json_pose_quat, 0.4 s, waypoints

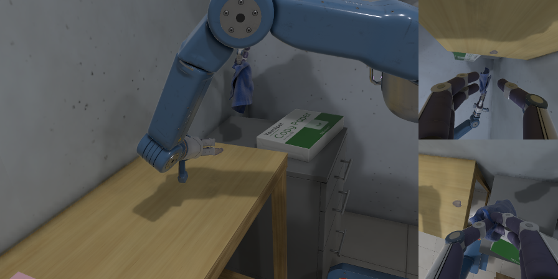R 653 -266 384, 25 21 -95, 23 -96 -15, 0, tips 0 0 142, 12 12 144, -12 17 145. L 596 172 265, 16 -90 -41, 98 17 0, 32, tips 0 25 145, 12 -24 147, -12 -24 147. Camera 156 868 664, 46 -78 -42, -88 -46 -11
{"right": {"position": [0.653, -0.266, 0.384], "rotation": [0.091, -0.981, -0.104, -0.136], "gripper": 0.000, "thumb": [0.000, 0.000, 0.142], "index": [0.012, 0.012, 0.144], "middle": [-0.012, 0.017, 0.145]}, "left": {"position": [0.596, 0.172, 0.265], "rotation": [0.417, 0.540, 0.642, -0.349], "gripper": 0.032, "thumb": [0.000, 0.025, 0.145], "index": [0.012, -0.024, 0.147], "middle": [-0.012, -0.024, 0.147]}}

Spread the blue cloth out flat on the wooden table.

{"right": {"position": [0.643, -0.163, 0.408], "rotation": [0.162, -0.966, -0.173, -0.102], "thumb": [0.000, 0.016, 0.133], "index": [0.012, 0.002, 0.140], "middle": [-0.012, 0.002, 0.140]}, "left": {"position": [0.596, 0.172, 0.264]}}
